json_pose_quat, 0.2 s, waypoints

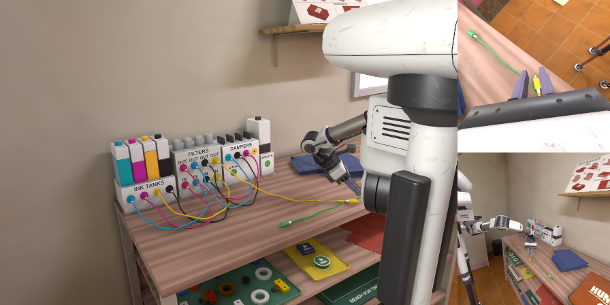R 598 -340 52, -43 -52 -74, -77 64 0, 23. Base. Camera -80 507 532, 84 -45 -31, -49 -87 -6
{"arm": {"position": [0.598, -0.340, 0.052], "rotation": [0.328, 0.395, -0.844, 0.152], "gripper": 0.023}, "base": [0.000, 0.000, 0.000]}

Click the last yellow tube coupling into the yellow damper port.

{"arm": {"position": [0.586, -0.354, 0.035], "rotation": [0.331, 0.383, -0.850, 0.148]}}
